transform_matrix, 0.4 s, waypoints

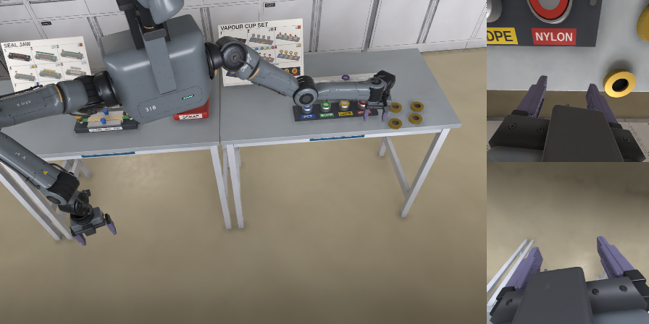R 323 -381 134, 0 0 -100, 0 -100 0, 94. L 167 850 47, 0 0 -100, 49 87 0, 68. Base. Camera 1125 -83 1265, -61 19 -77, 37 93 -6
right matrix: 1.000 0.000 0.001 0.323 0.000 -1.000 0.001 -0.381 0.001 -0.001 -1.000 0.134; gripper: 0.094
left matrix: -0.871 0.491 0.002 0.167 0.491 0.871 0.004 0.850 0.000 0.004 -1.000 0.047; gripper: 0.068
base: 0.000 0.000 0.000

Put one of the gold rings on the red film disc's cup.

right matrix: 1.000 0.000 0.000 0.322 0.000 -1.000 0.000 -0.382 0.000 0.000 -1.000 0.134
left matrix: -0.871 0.491 0.001 0.166 0.491 0.871 0.004 0.850 0.001 0.004 -1.000 0.047
base: 0.038 0.103 -0.001
